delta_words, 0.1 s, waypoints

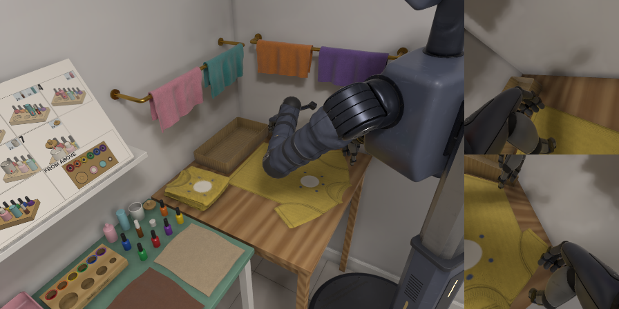R 392 769 1016, 0 100 0, -7 0 100, 45, tips 15 17 125, 21 77 126, 4 77 126, -12 77 122, -28 79 109. L 158 764 1198, -2 100 -1, 28 0 -96, 57, tips 15 -10 124, 21 -82 125, 4 -83 125, -12 -83 122, -27 -87 110. Base. Camera 858, -5 58 82, 100 8 0

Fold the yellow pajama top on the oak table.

R left 2 down 6 near 2 tipaway 0t500500500i500499500m500500500r500499500l500500500 L left 8 down 4 away 10 cw 9 tipleft 1 close 13t500495500i500503500m500505500r500504500l500505499 B500500500
